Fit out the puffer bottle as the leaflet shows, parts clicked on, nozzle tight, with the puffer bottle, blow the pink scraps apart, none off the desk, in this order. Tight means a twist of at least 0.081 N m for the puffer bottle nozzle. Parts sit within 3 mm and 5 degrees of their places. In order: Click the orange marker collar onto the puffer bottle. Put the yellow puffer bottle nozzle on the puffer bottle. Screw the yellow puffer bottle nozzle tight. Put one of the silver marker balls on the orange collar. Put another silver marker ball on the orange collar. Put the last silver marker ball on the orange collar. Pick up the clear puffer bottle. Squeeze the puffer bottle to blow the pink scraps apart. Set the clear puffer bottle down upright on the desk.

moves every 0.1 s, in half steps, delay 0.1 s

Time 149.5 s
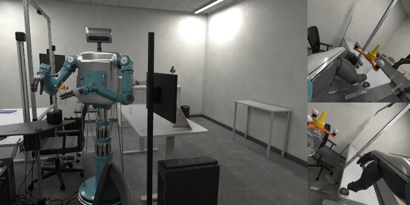C510 R305543620501594467502467406070t515504624i524589626m506589625e282549713 L348551617408534482481499598030t515476624i524432625m506431625e448563679

B443474498
B446476498
B449477499
B453479499
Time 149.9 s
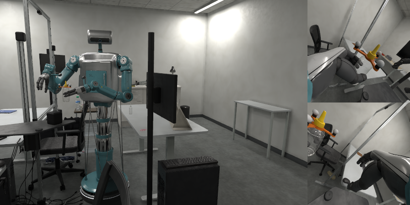C510 R299543647501594467502467406070t515504624i524589626m506589625e277549740 L342551644408534483481499598030t515476624i524432625m506431625e443563705

B456480499
B460482498
B465484499
B470486499
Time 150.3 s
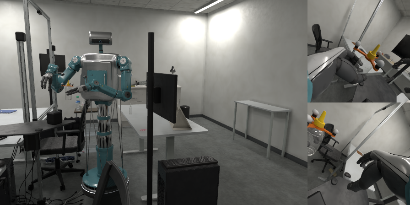C510 R295543667500594467501467406070t515504624i524589626m506589625e274549759 L338551663408534483482499598030t515476624i524432625m506431625e439563724

B474488499
B479491499
B484493500
B490495500
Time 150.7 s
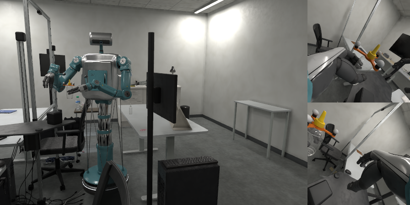C510 R293543678500594467501467406070t515504624i524589626m506589625e272549770 L336551674408534483482499598030t515476624i524432625m506431625e437563734

B495498500
hold
hold
hold
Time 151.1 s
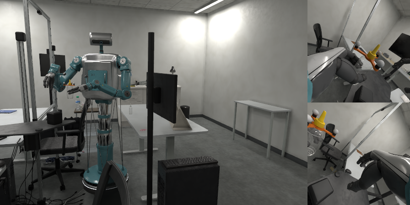C510 R293543678500594467501467406070t515504624i524589626m506589625e272549771 L336551675408534483482499598030t515476624i524432625m506431625e437563736

hold
hold
B500500502
B498500509
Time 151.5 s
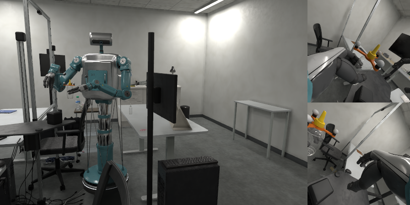C510 R293543678500594467501467406070t515504624i524589626m506589625e272549771 L336551675408534483482499598030t515476624i524432625m506431625e437563736

B496499518
B494499526
B493499534
B492498542
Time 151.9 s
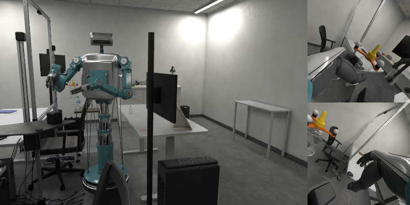C510 R302543675503594467508467406070t515504624i524589626m506589625e273549765 L345551674409534476474499597030t515476624i524432625m506431625e441563743

B490498550
B489498556
B487497562
B486497568
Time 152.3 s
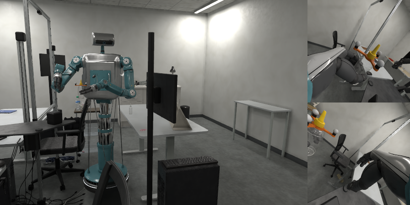C510 R321543668508594468524467409070t515504624i524589626m506589625e277549753 L364551675414534461458499591030t515476624i524432625m506431625e446563759

B486497572
B485497575
B484496578
B484496580
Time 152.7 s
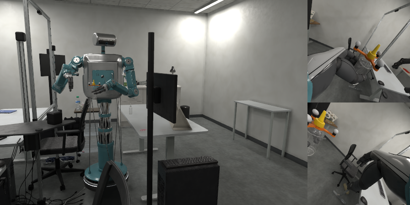C510 R349543665515594471544467417070t515504624i524589626m506589625e287549738 L389551682425534443439499579030t515476624i524432625m506431625e450563783

B484496581
B484496580
B484496579
B485497577
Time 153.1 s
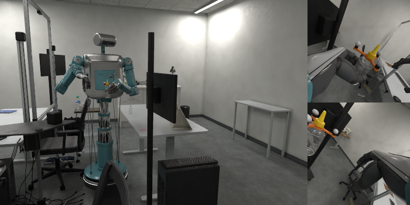C510 R378543669522594475563467430070t515504624i524589626m506589625e300549724 L412551695442534426421499561030t515476624i524432625m506431625e447563808

B485497575
B486497571
B487497566
B488497560
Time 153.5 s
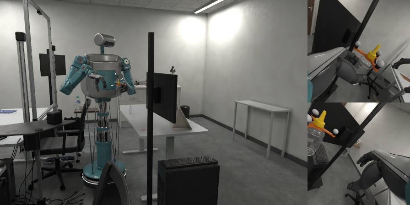C510 R403543679527594481577467446070t515504624i524589626m506589625e315549715 L431551712459534415410499543030t515476624i524432625m506431625e440563829

B489498554
B490498547
B492498539
B494499531
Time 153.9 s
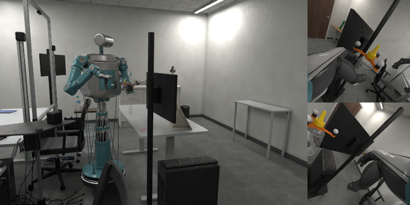C510 R418543688530594485584467458070t515504624i524589626m506589625e325549711 L440551725472534410404499529030t515476624i524432625m506431625e432563842

B496499523
B497500515
hold
hold
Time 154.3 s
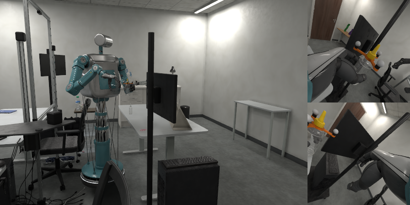C510 R422543692530594487586467462070t515504624i524589626m506589625e329549710 L443551729477534409403499524030t515476624i524432625m506431625e429563846

hold
hold
hold
hold
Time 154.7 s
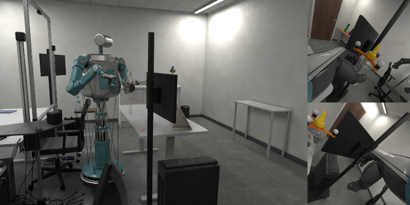C510 R422543691530594487586467462070t515504624i524589626m506589625e329549710 L443551729477534409403499524030t515476624i524432625m506431625e429563846

R500504500 L500504500
R500514500e496510495 L500514500e500514500
R500530500e495526491 L500530500e502532499
R500546500e495538491 L500546500e500546500
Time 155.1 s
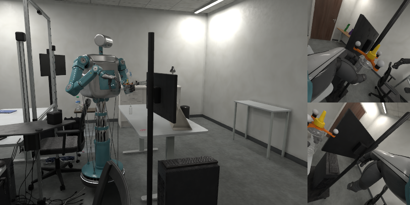C510 R422546692530594487586467462070t515504624i524589626m506589625e328552710 L443554729477534409403499524030t515476624i524432625m506431625e429566846

R502556499e492544494 L502556499e497548503
R502554499e493542495 L500552500e498546501
R500548500e496542495 L500546500e500544500
R498542501e498540494 L500542500e500544500
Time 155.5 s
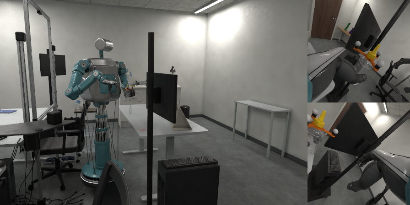C510 R422557691530594487586467462070t515504624i524589626m506589625e327561709 L443565729477534409403499524030t515476624i524432625m506431625e429576847

R500540500e499538493 L500540500e500544497
R500540500e498538491 L500540500e502544499
R500536500e501536489 L500536500e503544497
R500522500e504530486 L500524500e506538495
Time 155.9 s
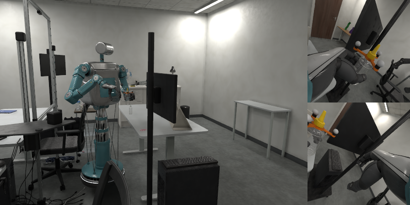C510 R422566691530594487586467462070t515504624i524589626m506589625e326569707 L443574729477534409403499524030t515476624i524432625m506431625e429585846

Re504514489 L500508500
hold
R498500501
hold
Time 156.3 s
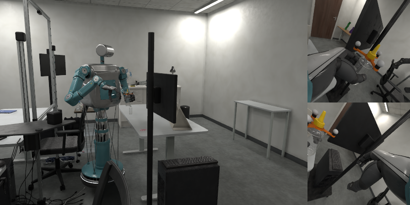C510 R422566691531594486586467462070t515504624i524589626m506589625e327570705 L443574729477534409403499524030t515476624i524432625m506431625e430588846

hold
R505506506503502500500 L503510503499498508500
R507512515507504499500 L506518508498496520500e503500510
R512518524510508500500 L510528512497492534500e508498516
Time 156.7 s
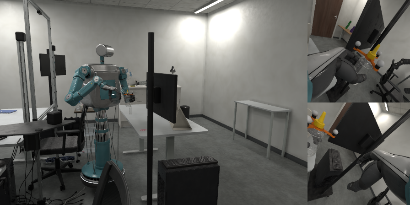C510 R423568693531594488586467460070t515504624i524589626m506589625e328571706 L444576730476532408403492523030t515476624i524432625m506431625e430588847

R515524531513510500500 L516538516494490543500e498500520
R519530539517512499500 L516546520495488551500e482506522
R520534543520512499500 L516548520494488556500e477506522
R522536546523514499500 L516550520493486558500e478504521
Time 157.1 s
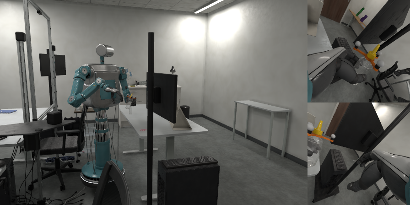C510 R427574701530595497582472450070t515504624i524589626m506589625e332576712 L447584733474520405410459516030t515476624i524432625m506431625e428589851

R522536546523514499500 L516550520493486558500e482504520
R522536546520514499500 L515550521494486556500
R522536546520514499500 L515550521494488556500
R524536548522514498500 L515550521494488556500
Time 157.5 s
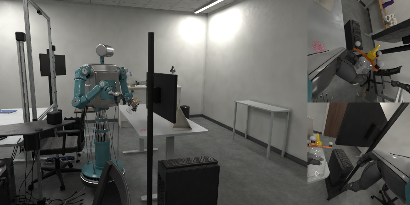C510 R432581711531595509576481438070t515504624i524589626m506589625e338582721 L450594738478505402433426511030t515476624i524432625m506431625e424589855

R522538549523514499500 L516550520496486558500e485502513
R521536548523514499500 L516550520494486559500
R522538546522514498500 L514548520493486558500
R522536546520514499500e509508526 L515548521494486556500
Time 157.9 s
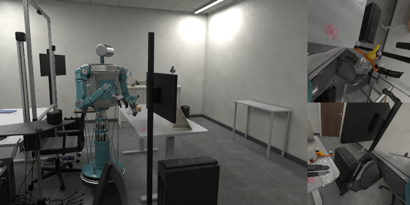C510 R437589721534592521569491428070t515504624i524589626m506589625e341586732 L454604742489494401469406510030t515476624i524432625m506431625e422589858

R524538548520514499500e507504515 L515548521494488556500
R523538543520514499500e504502505 L514548520494488556500
R521542542520512499500e502500499 L514548520494486556500
R521540535516510500500e502498496 L512548518493486558500
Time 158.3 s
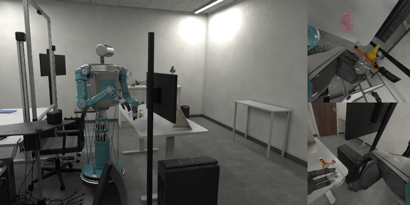C510 R442597731537588530561502421070t515504624i524589626m506589625e342587733 L457614746502488401508401513029t515476624i524432625m506431625e423589860

R520540530513508500500e505500506 L512548518493488558500
R522540526512506498500e504502505 L510546515494488556500
R519540523509506498500e503500497 L506546511494488556500
R516538516504504499500e504500499 L501544504495488553500
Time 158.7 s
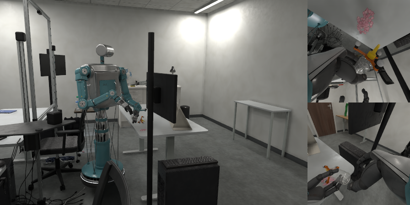C510 R446605737539585535557508418070t515504624i524589626m506589625e343587734 L460624749517487402546414519029t515476624i524432625m506431625e424589859

R516534513504504499500e506498498 L498538501495490548500e499502480
R513528513504502499500e506496492 L498530501496492537500e503500485
R509518508503502500500e505496491 L500520500498494523500e506498492
R503510503e503498495 L499510498499498511500e509498498
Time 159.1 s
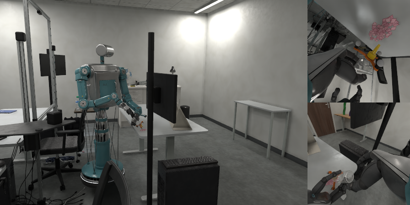C510 R449611740540584537555510417070t515504624i524589626m506589625e345586733 L460631749526490404567430525030t515476624i524432625m506431625e424589855

hold
hold
hold
R508512506t500506500i500495500m500494500 L501500502t500493498i500503499m500505498
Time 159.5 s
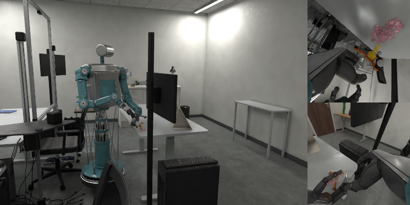C510 R449612740540584537555510417070t515504624i524589626m506589625e345586732 L460631749526491404568431525030t515476624i524432625m506431625e425589855

R514524514t500511500i500490500m500489500e510498500 L503502503t500493499
R519534520t500512500i500489500m500488500e515494496 L504504505i500502499
R522540521502500499500t500511500i500489500m500490500e517498502 L504504507t500493499m500504499
R523544525t500503500i500499500m500499500e518502516 L502504506t500493499i500501500
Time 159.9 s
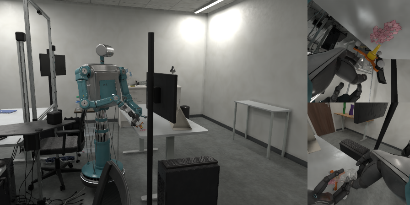C510 R453618743540584537555510417045t515517625i524577626m506576625e348585733 L461631750526491404568431525031t515477624i524432625m506430625e425589856

R522542523t500499500i500498500m500499500 L502504506
R521534522t500498500 L503500503
R514530517t500503500i500495500m500497500 L503500500502500499500
R508516509t501507499i500495499m500496499 Lt500494499i500503500m499506499
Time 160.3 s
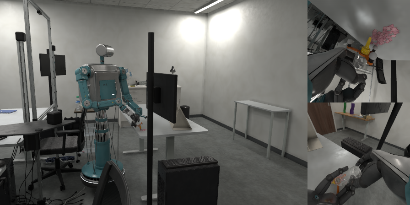C510 R457626748540584537555511417043t515517625i524575626m506575625e351586737 L461632751526491404567431525030t516476624i524432625m506430625e425589856

R503506503
Rt500506499i500496499m500497500
hold
hold
Rt500505500i499496500m500497500
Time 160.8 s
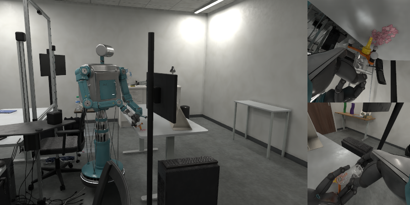C510 R457626748540583537555510417038t515520624i524573625m506573625e351586737 L461632751526491404567430525029t516476624i524433626m506431626e425589856

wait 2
Rt500504499 L500498500
Rt500503499i500498499m500499499
Ri500498500
Rt500502500i500499500 Lt499497499i500501499m500502499
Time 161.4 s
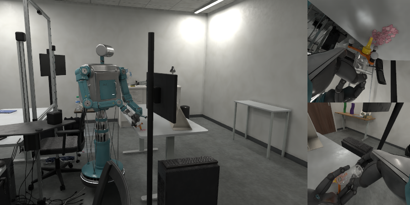C510 R457626748540583537555510417038t515519624i524572625m506572625e351586737 L461632751526492404567430525029t516476624i524433626m506431626e425589856

Rt500503500i500498500m500499500 L500500500t501500500i500501500m500501500
Rt500504500 Lt500501500i500499500m500499500
Lt500501500i500498500m500499500
Rt500503500 Lt499502500i500498500m500499500
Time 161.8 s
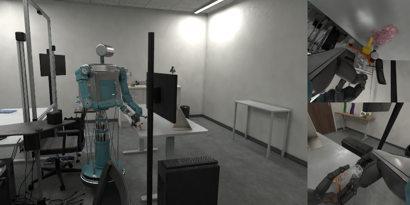C510 R457626748540583538555511417038t515519624i524572625m506572625e351586737 L461632751526491404567430525034t516478625i525431626m506428626e425589856

Lt500502500i500498500m500498500
R500500500t500502500i500499500m500499500 Lt499508500i499490500m500493499
Lt499509500i499487499m500491499
Lt499505500
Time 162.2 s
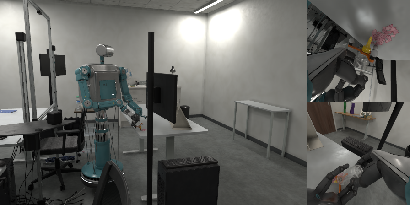C510 R457626748540583537555511417040t515518625i524573626m506572625e351586737 L461632751526491404567430525049t516485625i524421626m506421625e425589856

Li500498500m500499500
Rt500502500m501500500
Li500503500
hold
Rm499500500
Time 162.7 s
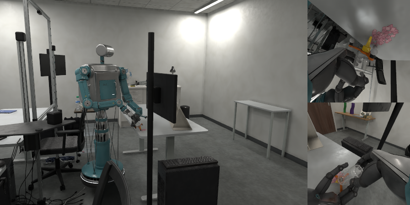C510 R457626748540583537555511417040t515518625i524573626m507573625e351586737 L461632751526491404567430525051t515486625i524420625m506420625e425589856

L498500501500496503500m501500500
Rt501502500 L498502504500492503500
L498504510503484503500
L496504514503478503500
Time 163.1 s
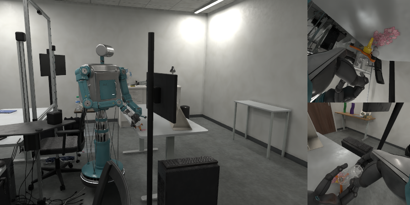C510 R457626748540583537555511417040t515518625i524573626m506573625e351586737 L461633752532493406567431528051t515486625i524421625m507420625e423589858

Rt501502499 L496504514501478504500
L496504511501482504500
L498504507503488503500
Rt500504500m500499500
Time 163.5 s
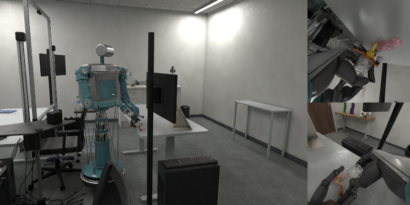C510 R457626748540583537555511417040t516518624i524573626m506573625e351586737 L461634755544495411565433536051t515486625i524420625m507420625e417590860

Rt500507499i499497499m500497499 L500500500500498500500
Rt500508499i499496499 L500500500
Rt500506499
Rt500504500i500498500m500499500 Lm500501500
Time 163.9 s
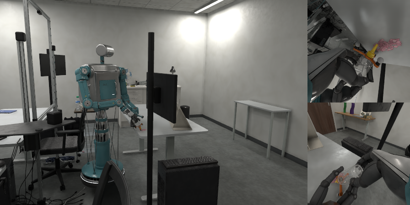C510 R457626748540583537555511417037t515520624i524572625m506572625e351586737 L461634755545495411564433536051t515486625i524420625m507420625e417590860

Rt500503500 Lt500495500i500505500m500505500
Rt500502500i500499500
Lt500495500i500499500m500505500
Rt500502500m501500500 Lt500499500i500499500m500501500
Lt500496499i500502500m500502499
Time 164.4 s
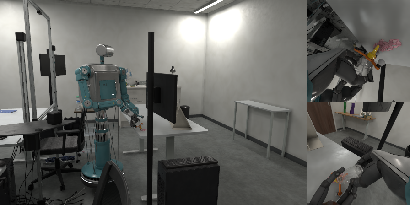C510 R457626748540583538555511417039t515519625i524572625m506572625e351586737 L461634755545495411564433536043t515482625i524422625m507424626e417590860

Rt500502500 Lt500495499
Ri500499500 Lt500494499i500505500m499504499
Lm499504500
Rm499500500
